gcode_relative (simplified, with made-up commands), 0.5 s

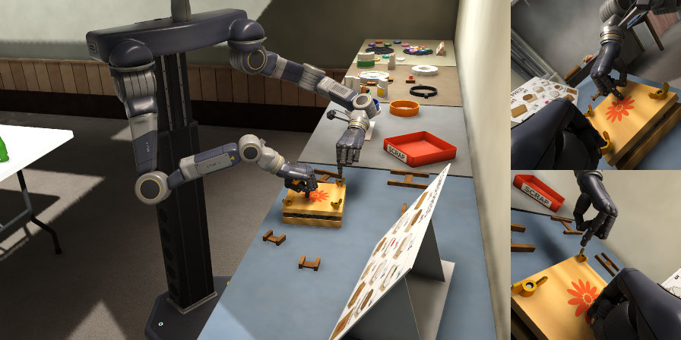R 440 118 920, 16 21 -96, 59 76 26, 0, tips 21 44 80, 17 48 124, 6 44 75, -10 40 66, -22 38 60. L 452 261 954, 13 -32 -94, -35 87 -35, 0, tips 21 -44 80, 17 -47 124, 6 -44 74, -10 -40 67, -22 -39 60. Base. Camera 1378 -848 1658, -70 57 -44, 65 76 -5

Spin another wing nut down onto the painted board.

T1 G91 G1 X-0.3 Y0.0 Z0.2
T1 M100 (index) -0.9 2.7 0.1
T2 G91 G1 X11.7 Y5.6 Z-14.5
